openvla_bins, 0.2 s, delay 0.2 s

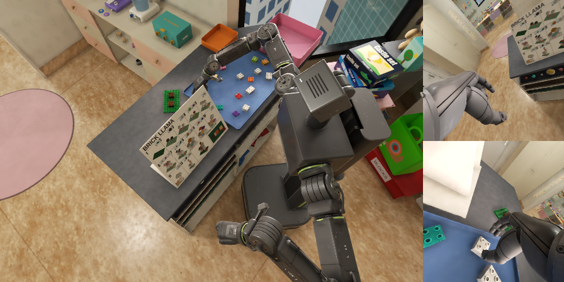R -59 -268 1370, 5 45 89, -89 43 -16, 37, tips 13 15 104, 20 65 105, 6 65 105, -8 34 55, -18 33 50. L 55 289 779, 6 44 89, 98 13 -13, 30, tips 13 -10 104, 12 -69 105, 5 -37 63, -8 -34 55, -17 -32 50. Base. Camera 1157, -6 -45 -89

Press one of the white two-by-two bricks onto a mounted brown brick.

129 129 130 128 128 128 132 128 128 128 128 128 128 128 128 128 128 128 128 128 128 128 128 128 128 128 128 128 96 128 128 128 128 128 128 128 128 128 128 128 128 128 128 128 128 128 128
